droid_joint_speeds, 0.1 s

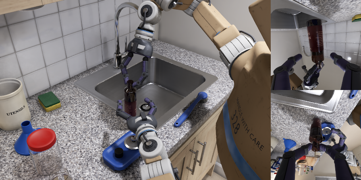R joints 143 69 -113 123 -72 27 7, 363 -315 373, 28 38 -88, -80 59 0, 14, tips 0 -16 145, 0 15 146. L joints 69 -7 -104 81 16 -7 -23, 355 -276 316, 18 -98 -2, 98 17 6, 78, tips 0 48 146, 0 -47 146. Torso joints 515. Camera 390 399 832, -5 -82 -57, -100 5 1

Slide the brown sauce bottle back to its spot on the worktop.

[-0.10, -0.06, -0.07, -0.34, -0.04, -0.25, 0.19, 1.00, 0.000, 0.000, 0.000, 0.000, 0.000, 0.000, 0.08, 0.59, -0.10, 0.80, 0.12, -0.18, -0.12, 0.37, 0.000, 0.000, 0.000, 0.000, 0.000, 0.000, 0.006]
